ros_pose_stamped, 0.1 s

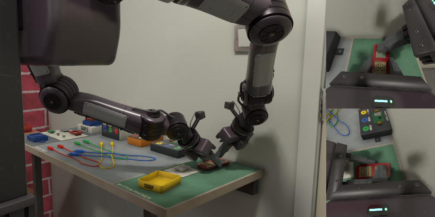R 604 -97 41, 15 62 -77, 97 -23 0, 0. L 573 -87 20, 73 -18 -66, -24 -97 0, 49. Base. Camera -376 -655 359, 76 63 -15, 64 -77 0
right_pose: {position: {x: 0.6039, y: -0.0972, z: 0.0412}, orientation: {x: -0.739, y: -0.581, z: -0.266, w: 0.212}}
right_gripper: {position: 0.0000}
left_pose: {position: {x: 0.5728, y: -0.0866, z: 0.0196}, orientation: {x: 0.904, y: -0.108, z: 0.410, w: 0.049}}
left_gripper: {position: 0.0485}
base: {forward: 0.0000, left: 0.0000, turn_left: 0.000}

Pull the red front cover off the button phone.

right_pose: {position: {x: 0.6034, y: -0.0971, z: 0.0380}, orientation: {x: -0.739, y: -0.581, z: -0.266, w: 0.212}}
right_gripper: {position: 0.0001}
left_pose: {position: {x: 0.5730, y: -0.0864, z: 0.0197}, orientation: {x: 0.904, y: -0.108, z: 0.410, w: 0.049}}
left_gripper: {position: 0.0387}
